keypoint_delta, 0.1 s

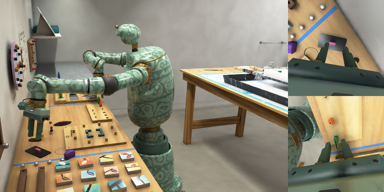R -273 492 1631, 1 100 1, -95 1 -32, 30. L -442 482 1017, -11 98 -18, -84 1 54, 40. Base. Camera 557, 1 28 96, 100 -3 0

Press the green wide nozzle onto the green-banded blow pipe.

R501526500497500498497499498 L500500500 B500500500
